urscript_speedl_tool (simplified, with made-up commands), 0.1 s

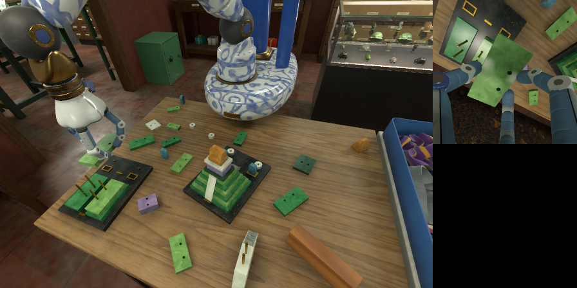R -290 327 351, 1 100 1, 96 -1 -29, 45, tips 0 -44 147, 19 16 144, -17 16 144. Base. Camera 1318, -5 69 72, 100 7 0

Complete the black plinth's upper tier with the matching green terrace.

speedl(in_tool([-0.111, -0.221, 0.116, -0.01, -0.02, 0.17]), a=5)
rq_move(201)
set_thumb([0.000, 0.000, 0.000])
set_index([0.000, 0.000, 0.000])
set_middle([0.000, 0.000, 0.000])
set_base([0.000, 0.000, 0.00])
